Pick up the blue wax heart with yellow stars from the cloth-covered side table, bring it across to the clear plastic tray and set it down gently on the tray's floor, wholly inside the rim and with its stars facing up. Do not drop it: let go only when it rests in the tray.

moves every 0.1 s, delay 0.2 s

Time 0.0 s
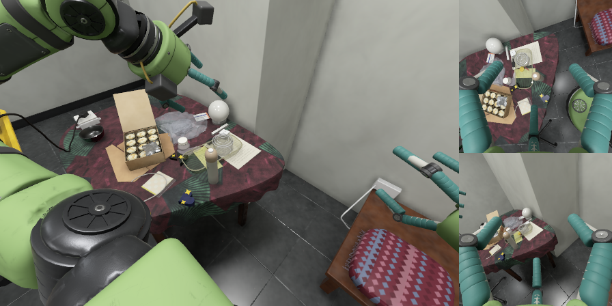C544 R570559305477509597595478524102e594608206 L486548347543573553582493443102e399535303

hold
L499504502498498500500
L497511505496494499500
L493522510493489498500
L489533514491484497500
L485543516489481497500
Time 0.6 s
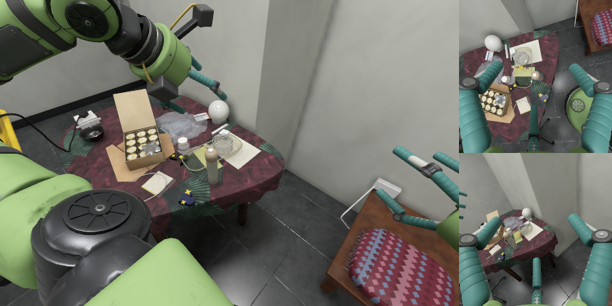C544 R570559305477509597595478524102e594608206 L486550348542574552584491447102e399535303

L482550517488480496500
L480555515487480496500
L479559512487480496500
L477562508488480497500
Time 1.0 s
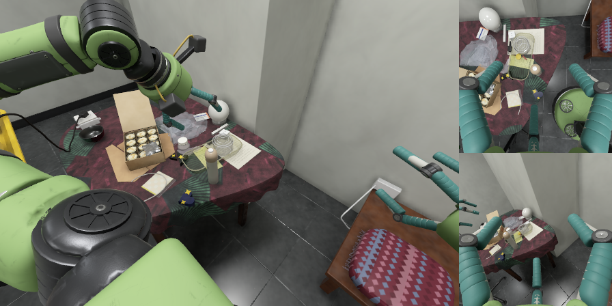C544 R570559305477509597595478524102e594608206 L481565354534580550593481468102e398534300

L477564504488481497489
L477564499488481497500
L478565494488481497477
L480565489488481497500e501503505
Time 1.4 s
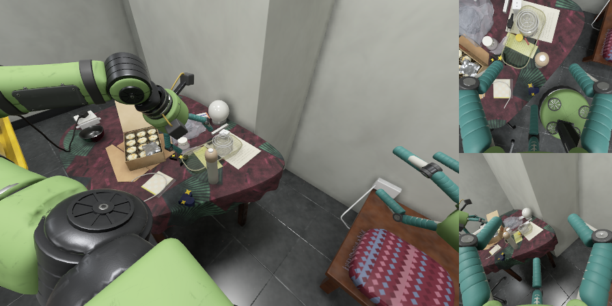C544 R570559305477509597595478524102e594608206 L473586357526585545596474493097e397533297

L482566485489481497490e500508508
L485565480489482497500
L488564477489483497500
L492557475490485498500
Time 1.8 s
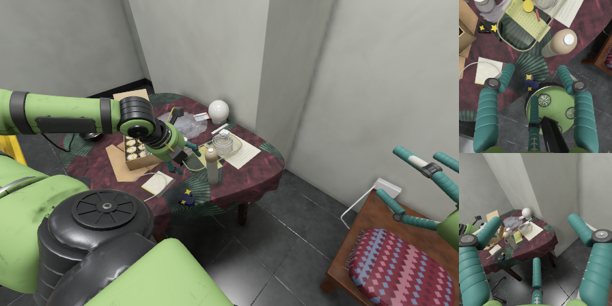C544 R570559304477509597595478524102e594608206 L466611352520591537593471521071e398534299

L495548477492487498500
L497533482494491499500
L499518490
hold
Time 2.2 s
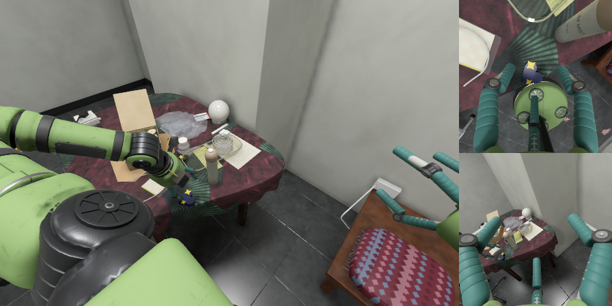C544 R570559304477509597595478524102e594608206 L464628345517594531588472538071e399537303

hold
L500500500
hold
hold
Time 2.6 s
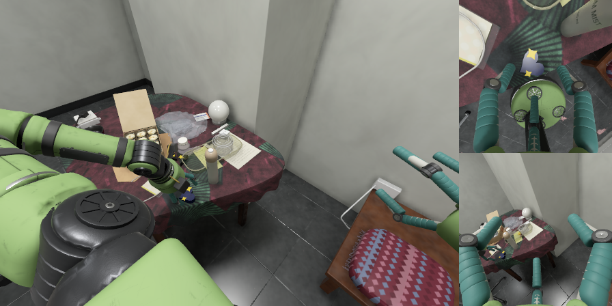C544 R570559305477509597595478524102e594608206 L464630343516594530587472540071e400539305

L500500502500500500497
L501503510500500502500
L501507519499500504491
L501513527498500509500
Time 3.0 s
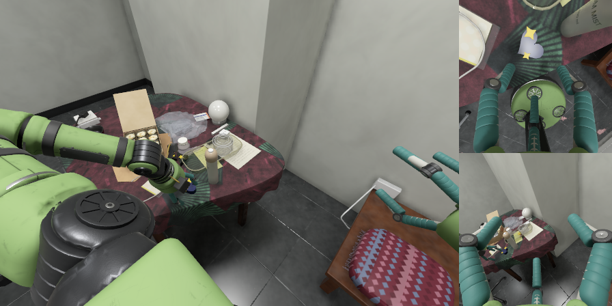C544 R570559305477509597595478524102e594608206 L464630344516594530587472540069e400539305

L500517529497500512500
L501521525497500513500
L501523519497499510500
L501522512499499506500
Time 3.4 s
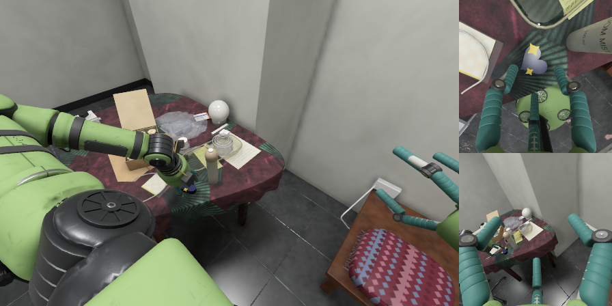C544 R570559304477509597595478524102e594608206 L464635352507596527590482541062e403543313

L500518506500500503500
L499512502
hold
L500501500500500500500
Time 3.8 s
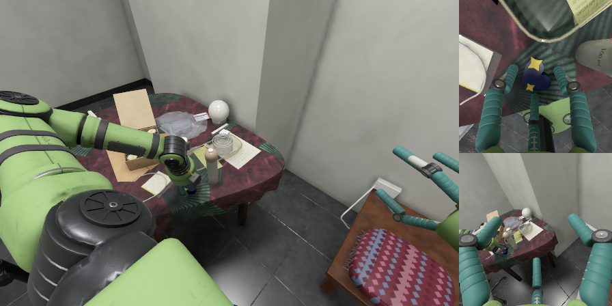C544 R570559304477509597595478524102e594608206 L464642356499597526590490541062e409550321

L500500500500500500472
hold
hold
hold
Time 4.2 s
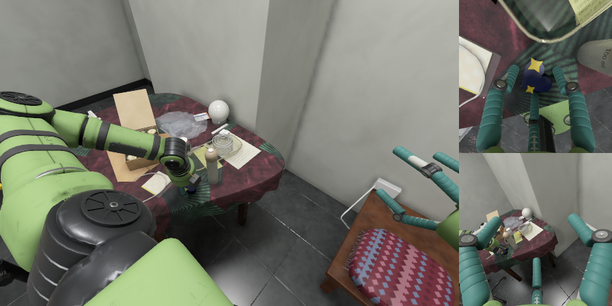C544 R570559305477509597595478524102e594608206 L464643357499597526590490541052e409550322

L500499500
L500494500
L500486501
L501477502
L501470504
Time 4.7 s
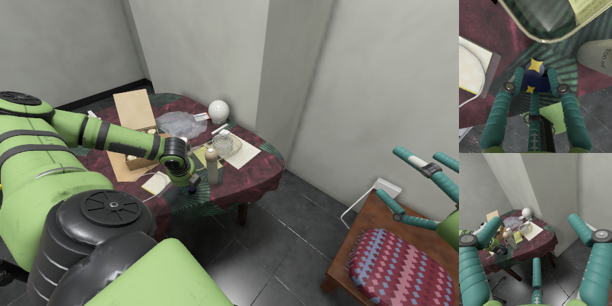C544 R570559305477509597595478524102e594608206 L464642356499597526591490541042e409550321

L502469508e494497492
L502471510
L502481509
hold
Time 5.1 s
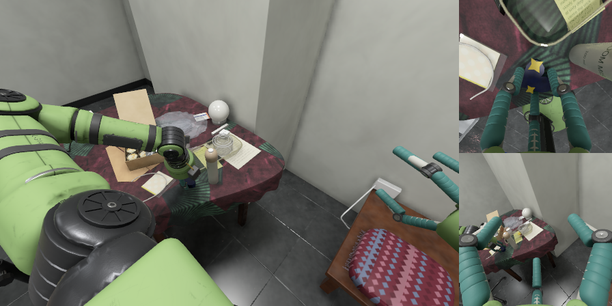C544 R570559305477509597595478524102e594608206 L464634358499597526590490541042e407547319

hold
hold
hold
L494490512500496500500
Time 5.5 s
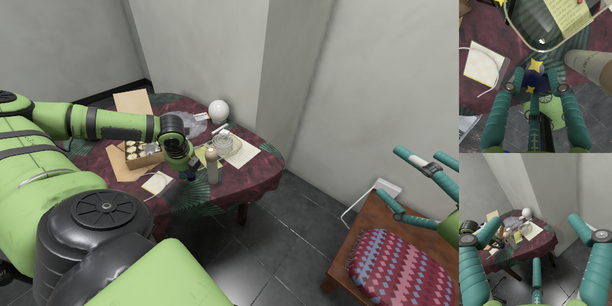C544 R570559305477509597595478524102e595607206 L465629360499597526590490541042e406547318

L488481525500493500500
L487474543500488500500
L494477553500485500500
L508490559500482500500
L520506556500481500500
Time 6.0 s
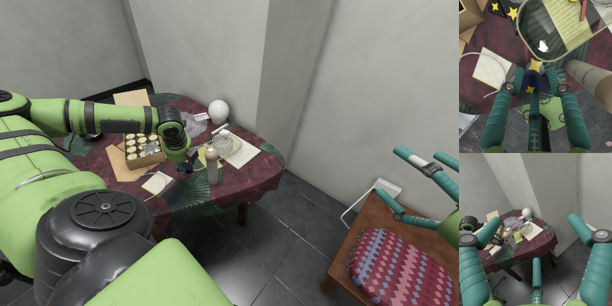C544 R570559305477509597595478524102e595607206 L462624367498597526587490547042e406547318

L526521544500483500500
L525527529501487501500
L517521514501492501500
L508512505
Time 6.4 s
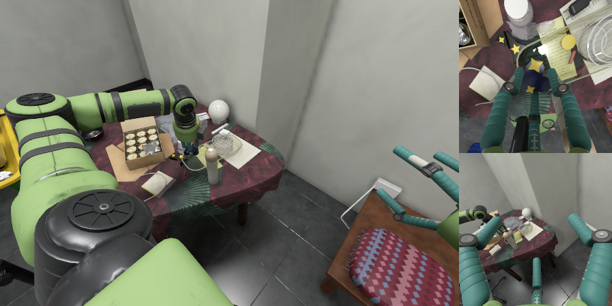C544 R570559304477509597595478524102e594607206 L467625387492597523574490566042e419557331

hold
hold
hold
L500500500
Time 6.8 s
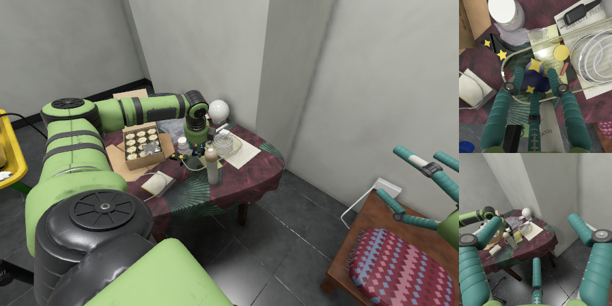C544 R570559305477509597595478524102e595607206 L470629389490597524571490570042e422559333

L500506500
L500516500
L500526499
L500529500
L500526500
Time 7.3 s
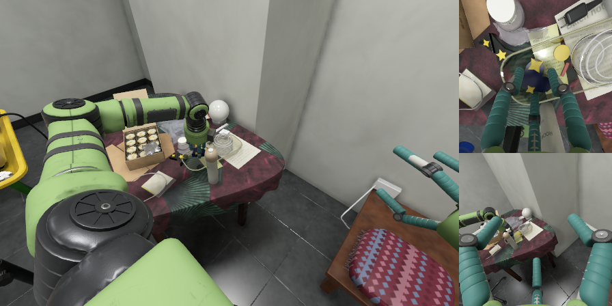C544 R570559305477509597595478524102e595607206 L470632389490597523571490570042e423560334

L500518500
L500512499
L500508499
L500506500
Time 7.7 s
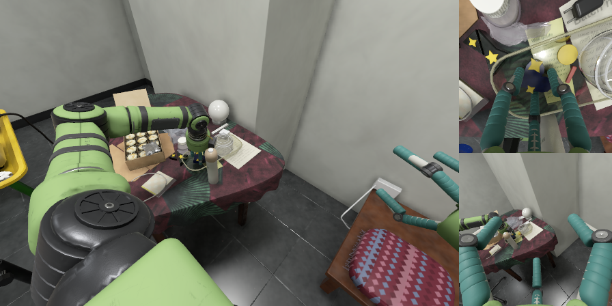C544 R570559304477509597595478524102e595607206 L470640389490597523571490570042e424562334

hold
L500502500
L500502500500500500500
hold
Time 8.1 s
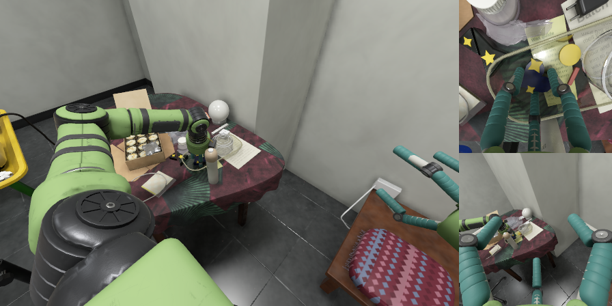C544 R570559305477509597595478524102e595607206 L470641389490597524571490570042e424563335

hold
L500501500500500500510
L500501500500500500511
hold
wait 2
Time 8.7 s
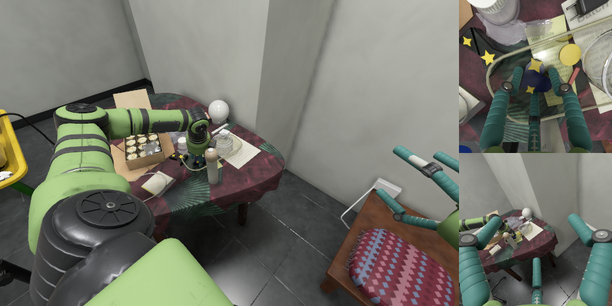C544 R570559305477509597595478524102e595607206 L470642389490597524571490570052e424563334

L500497500
L500488500
L500476500500500500504
L498459499503500501500
L494447498506500502540
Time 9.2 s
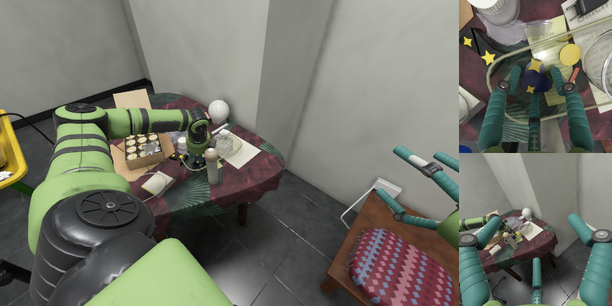C544 R570559305477509597595478524102e595607206 L470641389491597524571490570053e424562334

L488440495509500504540
L480440492511500505534
L475451489509500504500
L475464488506499503500
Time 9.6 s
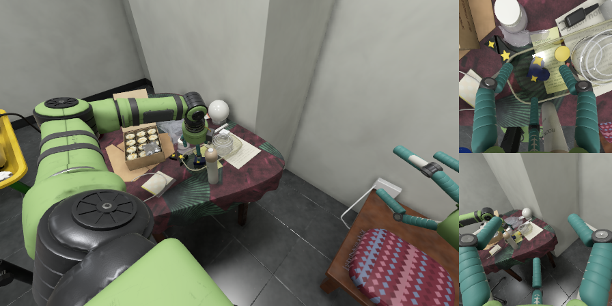C544 R570559305477509597595478524102e594607206 L468622388488594531571487569098e417555330

L482480491
hold
L497498499500500500500
hold
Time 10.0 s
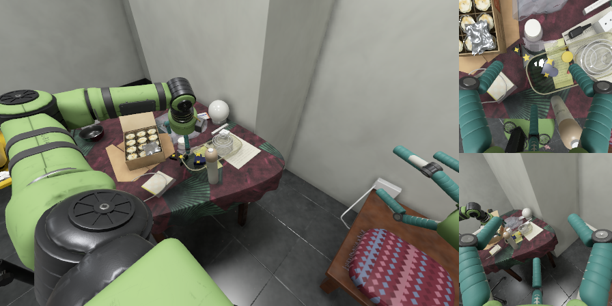C544 R570559305477509597595478524102e595608206 L460610385485591538571484568101e411550324

hold
hold
hold
hold
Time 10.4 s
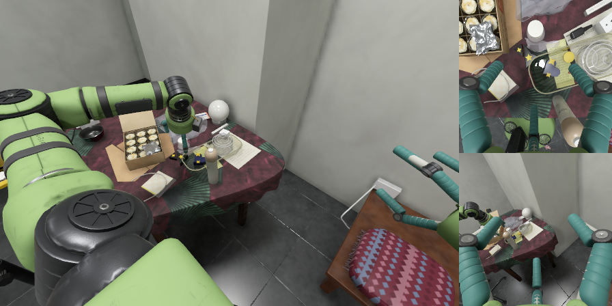C544 R570559305477509597595478524102e595607206 L460610384485591538571484568101e411550324

hold
hold
hold
hold
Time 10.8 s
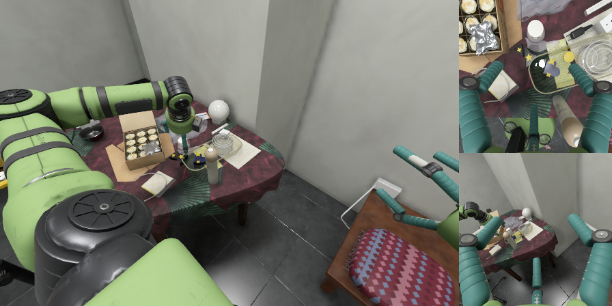C544 R570559305477509597595478524102e595607206 L460610384485591538571484568101e411550324

hold
hold
hold
hold
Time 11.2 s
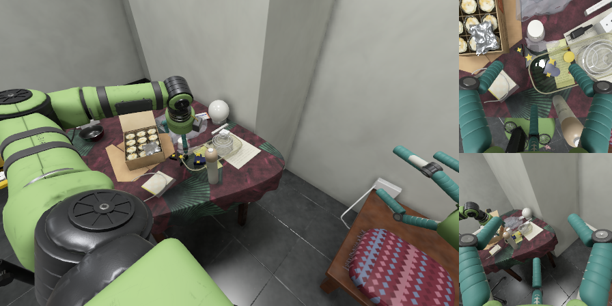C544 R570559305477509597595478524102e595607206 L460610384485591538571484568101e411550324

done
